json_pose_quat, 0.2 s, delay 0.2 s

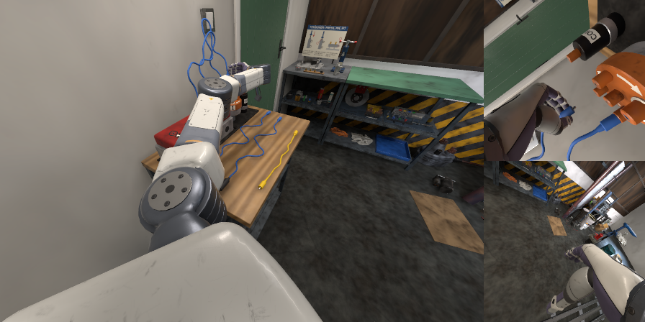R 574 -116 138, 0 0 -100, 100 0 0, 96, tips 15 -12 123, 21 106 124, 4 106 125, -13 107 122, -28 104 102. L 417 907 231, -73 67 -13, -68 -73 10, 11, tips 16 -36 124, 21 -62 126, 4 -61 125, -13 -56 121, -27 -58 110. Base. Head 64 43. Camera 86 74 482, 32 65 -69, 90 -44 0
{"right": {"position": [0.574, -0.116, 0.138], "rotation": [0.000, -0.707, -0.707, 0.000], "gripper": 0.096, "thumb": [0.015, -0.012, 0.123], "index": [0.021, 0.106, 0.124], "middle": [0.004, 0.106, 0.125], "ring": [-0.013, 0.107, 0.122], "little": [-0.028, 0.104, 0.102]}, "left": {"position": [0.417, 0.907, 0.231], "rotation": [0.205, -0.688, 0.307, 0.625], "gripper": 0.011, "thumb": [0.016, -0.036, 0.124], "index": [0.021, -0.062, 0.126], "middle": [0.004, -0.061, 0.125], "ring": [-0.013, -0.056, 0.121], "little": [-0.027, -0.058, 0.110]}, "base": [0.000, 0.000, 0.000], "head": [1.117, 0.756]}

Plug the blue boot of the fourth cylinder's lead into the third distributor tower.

{"left": {"gripper": 0.000, "thumb": [0.019, -0.068, 0.109], "index": [0.020, -0.043, 0.118], "middle": [0.004, -0.051, 0.121], "ring": [-0.012, -0.052, 0.120]}}
